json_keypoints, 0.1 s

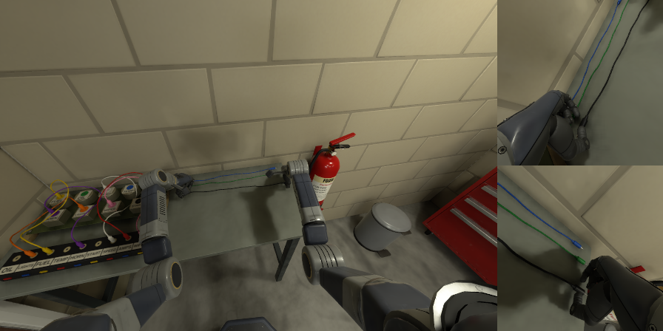R 671 -241 9, 3 -14 -99, 100 -4 3, 10, tips 18 29 106, 18 65 108, 6 43 74, -10 41 66, -22 40 60. L 649 243 9, 9 11 -99, -90 43 -3, 10, tips 17 -29 106, 18 -65 107, 6 -44 74, -10 -40 66, -21 -39 60. Base. Camera 119 -6 624, 75 -6 -66, -8 -100 0
{"right": {"points": [667.8, -224.1, 127.8, 655.7, -240.4, 8.6, 686.2, -241.7, 9.6], "thumb": [17.6, 28.6, 106.5], "index": [17.7, 64.8, 107.6], "middle": [6.3, 43.4, 73.9], "ring": [-10.3, 40.5, 65.7], "little": [-21.7, 39.6, 59.6]}, "left": {"points": [638.6, 230.4, 127.8, 635.5, 249.4, 8.4, 662.4, 236.6, 9.4], "thumb": [17.0, -29.4, 106.4], "index": [17.6, -64.7, 107.4], "middle": [6.4, -43.7, 74.0], "ring": [-9.7, -39.8, 66.3], "little": [-21.3, -39.2, 59.6]}, "base": [0.0, 0.0, 0.000]}

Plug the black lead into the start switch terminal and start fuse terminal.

{"right": {"points": [668.7, -223.1, 118.0, 656.9, -239.5, -1.3, 687.5, -240.7, -0.3], "thumb": [17.0, 28.4, 107.0], "index": [17.7, 64.4, 107.5], "middle": [6.3, 43.5, 74.1], "ring": [-10.4, 40.7, 65.6], "little": [-21.4, 39.6, 58.9]}, "left": {"points": [638.3, 229.4, 118.9, 635.3, 248.7, -0.4, 662.7, 235.5, 0.6], "thumb": [17.0, -29.3, 106.4], "index": [17.5, -64.4, 107.4], "middle": [6.4, -44.0, 74.5], "ring": [-9.7, -39.8, 65.5], "little": [-20.7, -39.3, 59.0]}}
